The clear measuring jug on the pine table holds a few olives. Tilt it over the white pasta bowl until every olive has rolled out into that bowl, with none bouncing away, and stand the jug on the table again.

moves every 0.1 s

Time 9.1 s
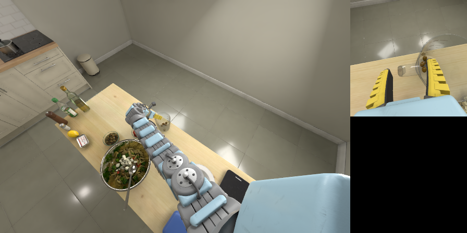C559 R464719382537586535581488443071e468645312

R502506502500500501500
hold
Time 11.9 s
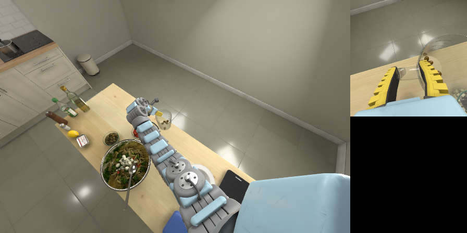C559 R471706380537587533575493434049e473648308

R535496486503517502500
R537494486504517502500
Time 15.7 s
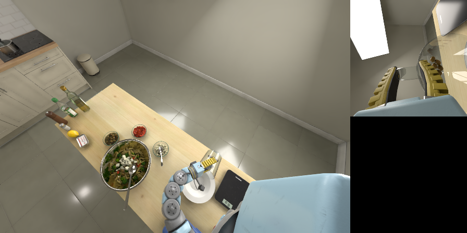C559 R557694285590517539494596472049e513678204

R489503484512501492500e497507491
R489502486511501493500e492506493
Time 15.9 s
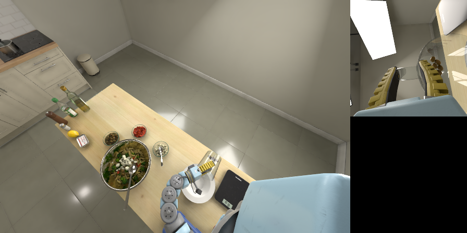C559 R555695281591507541501598482049e513680202

R492501487509501493500e491505494
R493500489508501494500e491504495
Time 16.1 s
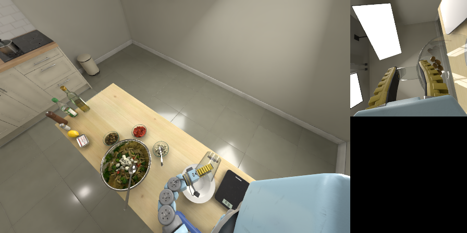C559 R553695278591499540506599489049e512681200

R493501491507501495500e493504497
R493500492506500495500e495504499
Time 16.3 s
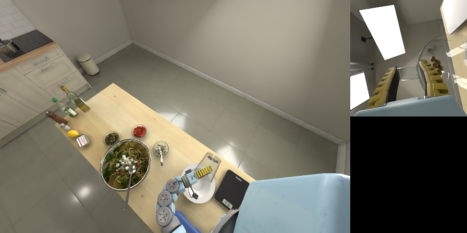C559 R551695276591493540510599494049e510682199

R495500493506500496500e496504499
R495500493505501496500e495504500
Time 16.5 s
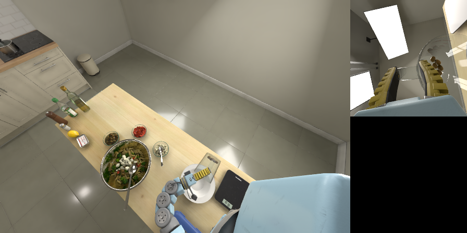C559 R550695274591488540514599499049e509683199

R496499494505501496500e495503500
R495500494505500496500e496503500
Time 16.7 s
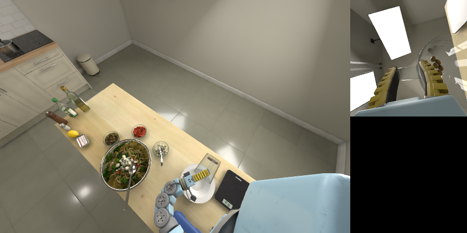C559 R549695273591483539517599502049e508683199

R495500494505500496500e496504500
R495500494505500497500e495503501
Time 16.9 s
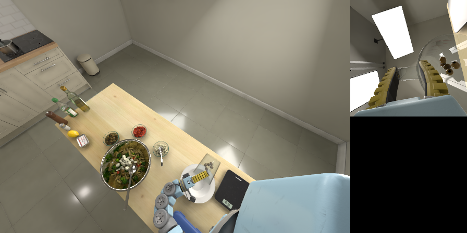C559 R547695272590479538520598506049e507684199

R496500494505500497500e495503501
R497500495504500497500e496503501
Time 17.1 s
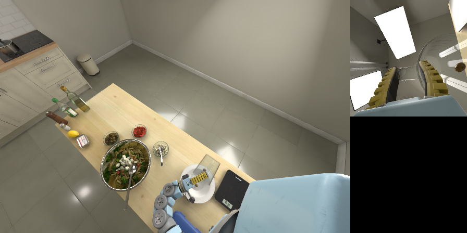C559 R546695270589476538522597510049e506685199

R498500498
hold
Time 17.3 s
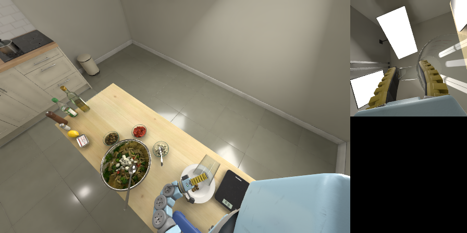C559 R546695269589474537523597511049e506685199

hold
hold
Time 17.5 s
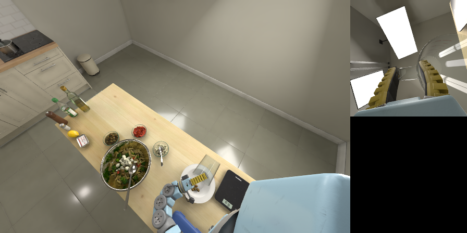C559 R546695269589474537523597511049e506685199

hold
R500499500501500500500
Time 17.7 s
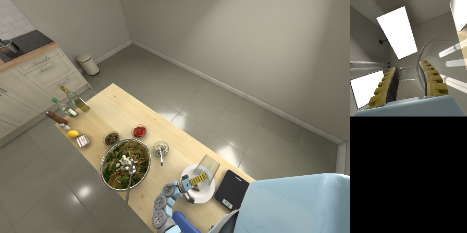C559 R546695270589474537523597511049e506685199

hold
R500500500
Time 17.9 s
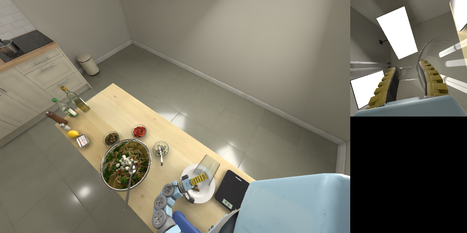C559 R546695269589474537523597512049e506685199

hold
hold
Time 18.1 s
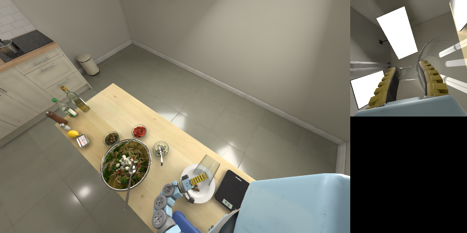C559 R546695269589474537523597512049e506685199

hold
hold
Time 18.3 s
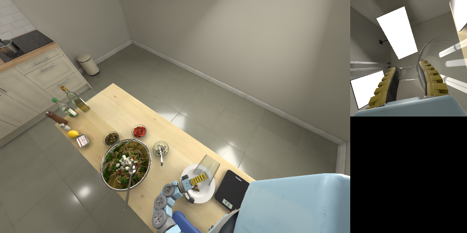C559 R546695269589474537523597512049e506685199

hold
R502500504498500501500
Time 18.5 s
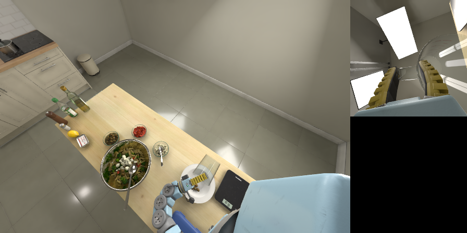C559 R546695269589474537523597512049e506685199

R505499508495500503500e493492497
R509499512491500506500
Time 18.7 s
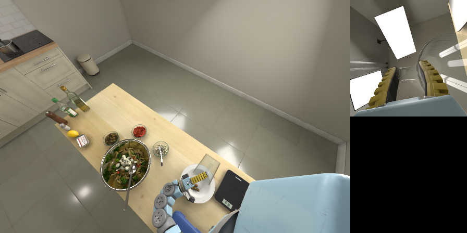C559 R547695271590478538521597508049e504684199

R511500514488499508500
R514499516487499509500
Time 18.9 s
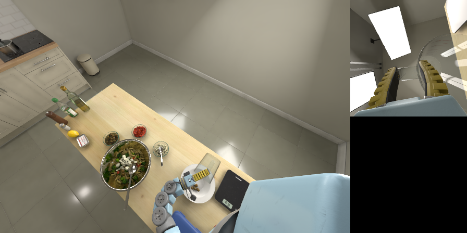C559 R549695275591487539514599499049e502681198

R514499517485499510500
R514497519485499511500
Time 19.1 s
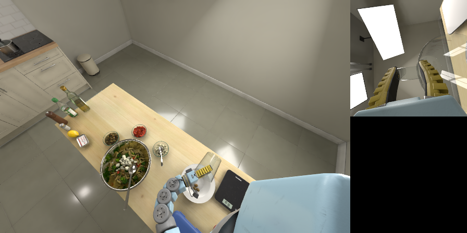C559 R553695279591499540507599488049e500676199

R514496519485499511500e477473514
R513496518485499510500e477473519
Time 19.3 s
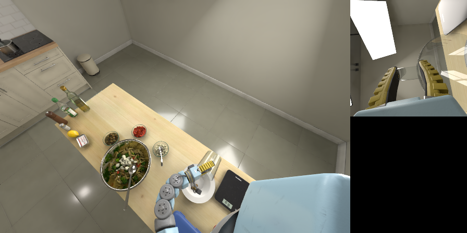C559 R556694283591512540498597477049e495670203

R514496518486499510500e485477522
R514496518486500511500e489480527
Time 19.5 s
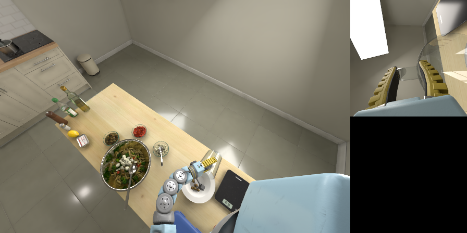C559 R559693287590523538490594466049e491665208

R513497518485500511500e489481532
R512497518485499510500e487480537
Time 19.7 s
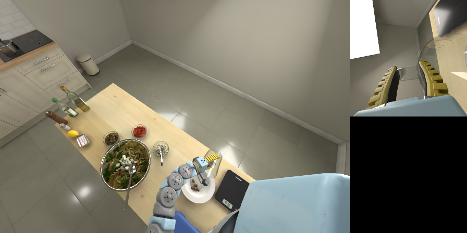C559 R562692291587535534482588456049e488660215

R511498517486499510500e488481540
R506500521486498511500e490484545
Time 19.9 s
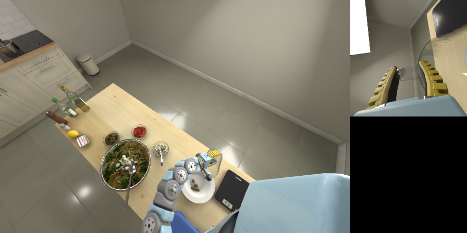C559 R565692295584546530476580446049e485656225

R500500527486496510500e493490548
R493501532486494510500e496494546
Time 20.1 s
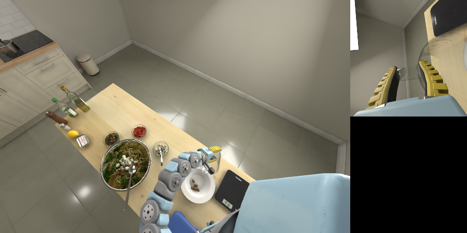C559 R565692301579555526471572437049e483653235

R487501536486493510500e501502545
R482502538486492509500e505509543
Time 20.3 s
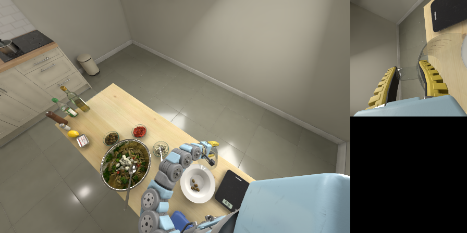C559 R562693309573564524469562428049e483654245

R479503539487491508500e504505543
R474504540487490508500e502500543
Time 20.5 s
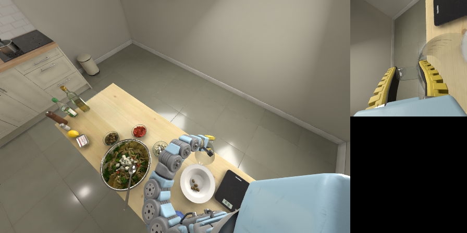C559 R558693318568570522471553420049e484656255

R470506540486489508500e499495543
R468505540487488507500e497491541
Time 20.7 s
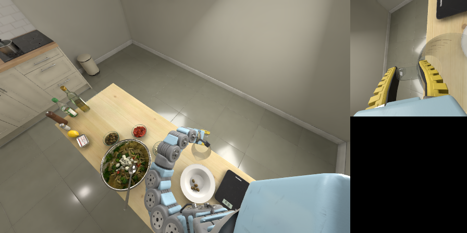C559 R551694327563576519475542413049e484655264

R465505540488487506500e496489536
R463505538489486504500e495490531
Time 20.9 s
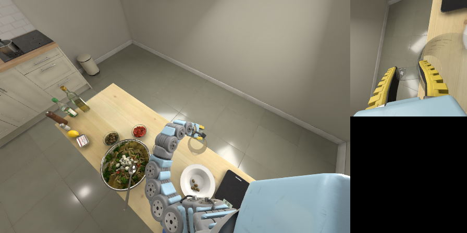C559 R544696336558580517483533407049e483653273

R461506536490486504500e495490528
R459506535491485503500e494490525
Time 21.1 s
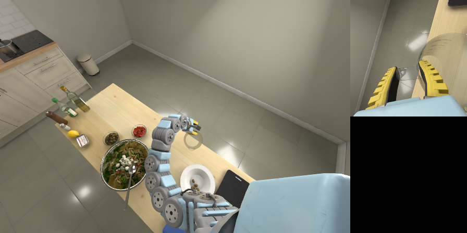C559 R535697344555582516492525403049e483651279

R457506534492484503500
R456505532493483502500
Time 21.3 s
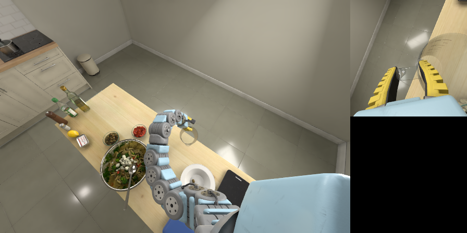C559 R526698351552584517503518402049e481650284

R456506530493483501500
R455507528494483501500
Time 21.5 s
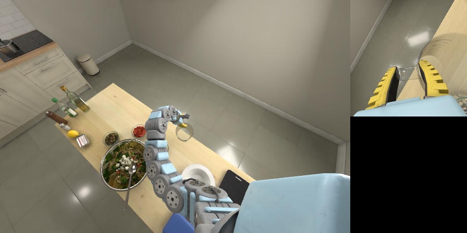C559 R517699358550585519516512402049e481648289

R455506527494482501500
R454506524495482501500
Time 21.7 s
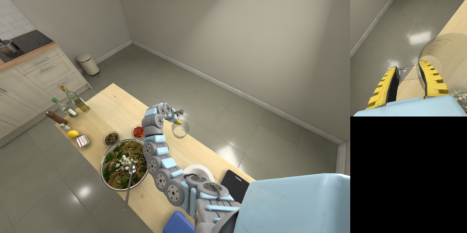C559 R507701364547586521529508405049e480647293

R455505524496482501500e499487518
R455507520496481500500
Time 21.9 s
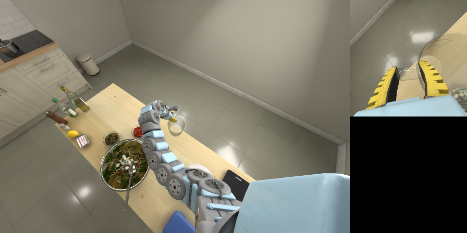C559 R498702369545586524541504409049e480644298

R455505520496481500500
R456506518496481500500
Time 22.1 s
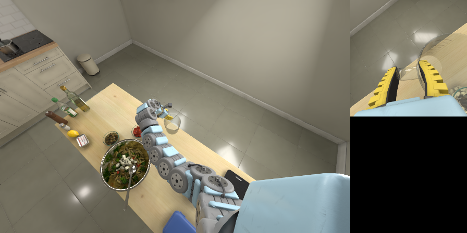C559 R489703374542587527554501416049e479642302

R458507517497481499500
R459511514497482499500
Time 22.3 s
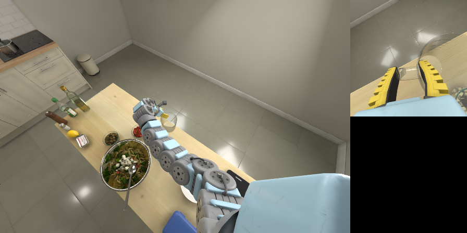C559 R480705378539587531565498424049e480639307

R461513512497482499500e494489521
R466519510497484499500e489493519
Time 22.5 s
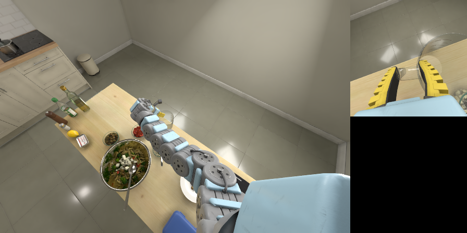C559 R472708381537587534575495434049e479637313

R472525506498487499500e488494518
R484524503499492500500e491499512
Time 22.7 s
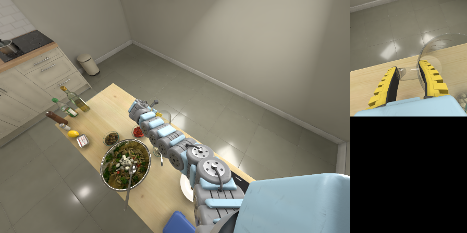C559 R466714383534587536581492441049e476635317

R493520499e494504505
R496515498e495505501
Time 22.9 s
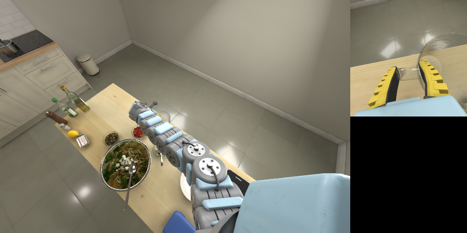C559 R465718383533587536582492443049e475636319

R497509498e496503500
Re497501501
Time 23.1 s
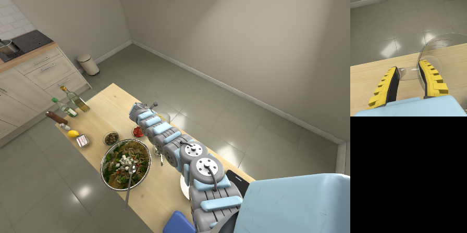C559 R465720383533587536582493443049e474637319

hold
hold
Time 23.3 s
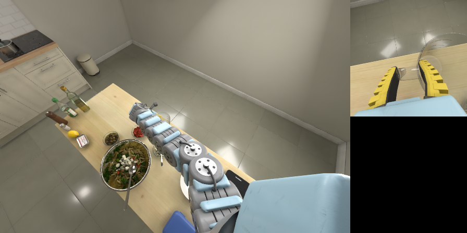C559 R465721383533587536582492443049e474637319

hold
R499501500500500501522
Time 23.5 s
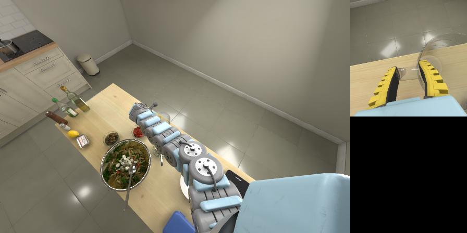C559 R465721383533587536582492443049e474637319

hold
R500501500
